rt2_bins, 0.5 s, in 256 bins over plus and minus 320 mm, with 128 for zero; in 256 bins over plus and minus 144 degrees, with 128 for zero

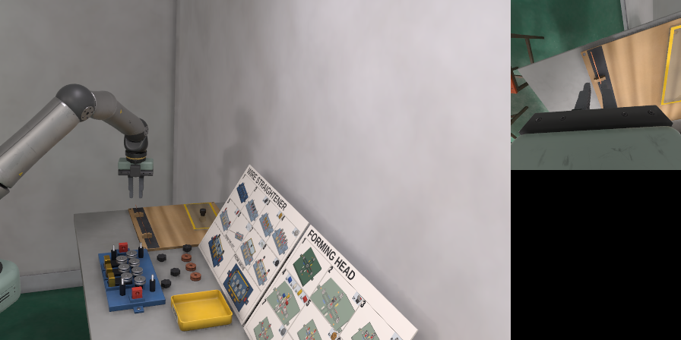R 617 -161 78, 0 0 -100, 41 -91 0, 19. Base. Camera -945 -992 807, 91 25 -33, 29 -96 7

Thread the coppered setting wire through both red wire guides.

0 144 137 114 128 128 138 210 128 128 128
